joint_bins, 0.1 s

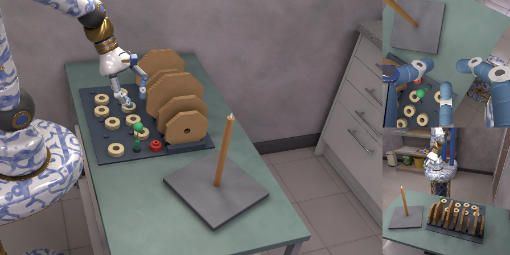R joints -21 -11 5 137 -38 53 -126, 370 10 343, 33 -40 -85, -93 1 -37, 33, tips 0 -27 146, 20 12 145, -20 12 145. Torso joints 580. Base. Camera 43 -947 1091, 37 68 -63, 91 -39 11

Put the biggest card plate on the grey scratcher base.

125 135 133 127 119 124 130 66 128 122 131 136 133 132 120 133 132 128 128 128 128
